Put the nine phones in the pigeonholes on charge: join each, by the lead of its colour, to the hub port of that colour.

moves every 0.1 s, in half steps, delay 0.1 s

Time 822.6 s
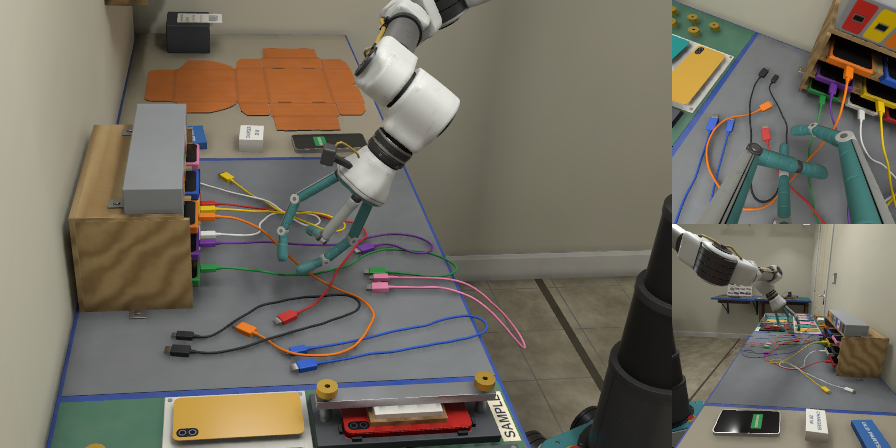C530 R494666506443581486499516599046t500553655i515509699m485509700e546593604

R509506505465536483500
R509506505465536483500
R507506505465536483500
R507506505465534481500
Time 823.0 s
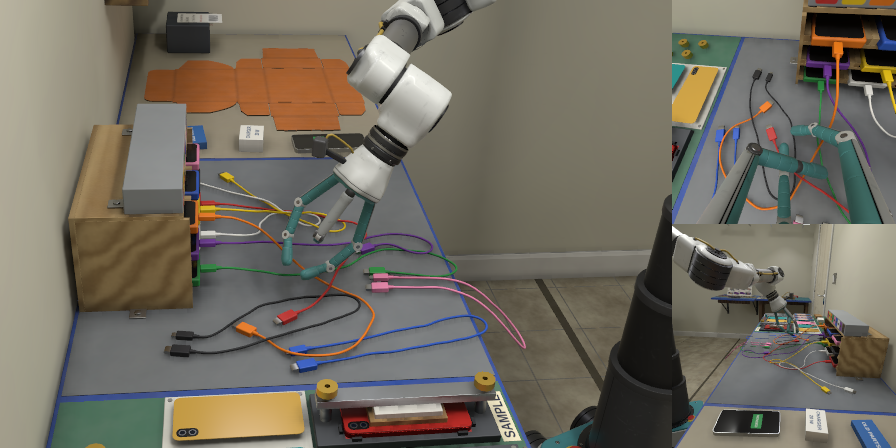C530 R495668506448583481521535591046t500553655i515509699m485509700e549597609

R507506503465534483500
R509508505465534483500
R509506505465536483500
R509508505465536483500
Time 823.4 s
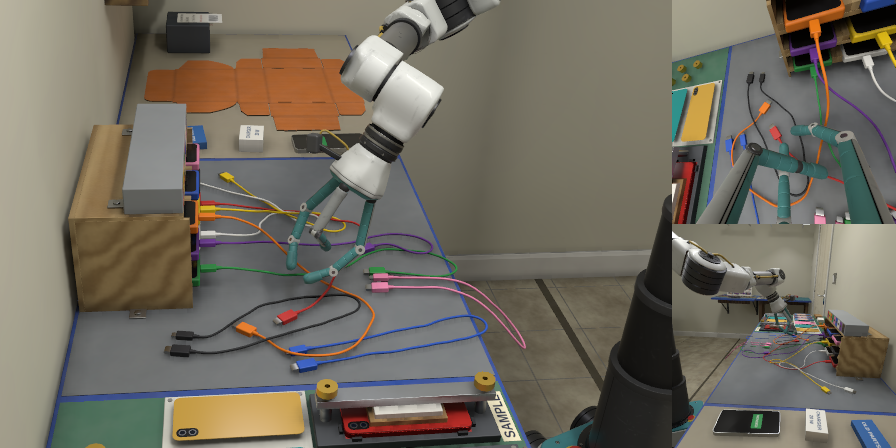C530 R496669507452584474541547578046t500553655i516509699m485509700e552600613

R507506505467534483500
R507506503469530484500
R507504503476524487500
R507504503480518491500
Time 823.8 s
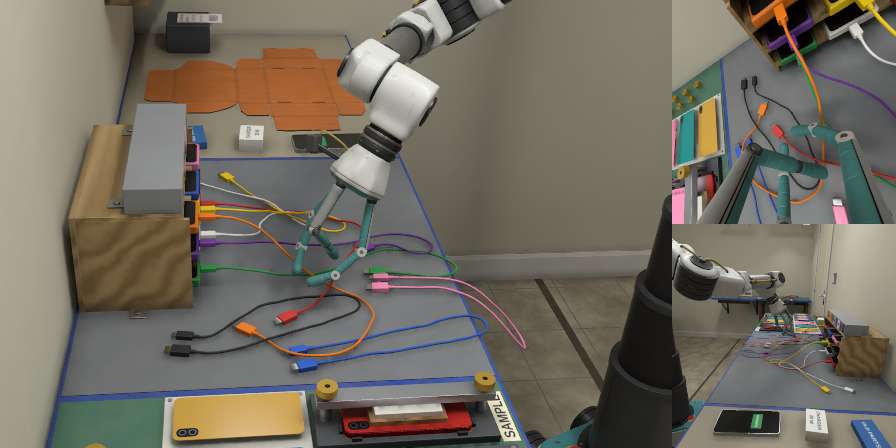C530 R497670507454583468557555561046t500553655i516509699m485509700e555603616

R506500501487514494500
R504500501489510496500
R504498499
R504498499496504499500
